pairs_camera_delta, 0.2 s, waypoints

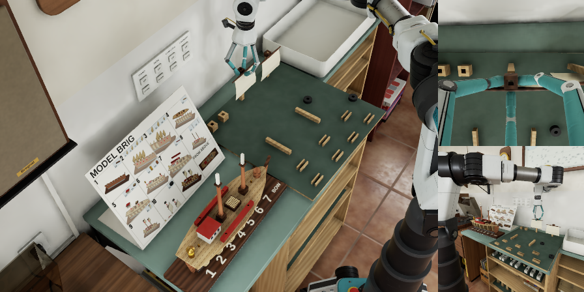R 84 -262 1709, 0 61 79, 94 -28 21, 18, tips 0 -17 199, 15 8 199, -11 7 198. Base. Camera 2112, -6 -64 -76

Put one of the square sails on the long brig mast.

position x=-11 y=+9 z=-20 rotation rx=+0.0 ry=+0.3 rz=+0.6 grip=-15 thumb thumb_x=+0 thumb_y=+5 thumb_z=-2 index index_x=-5 index_y=-5 index_z=-2 middle middle_x=+2 middle_y=-2 middle_z=-1 | base forward=+0 left=+0 turn_left=+0.0
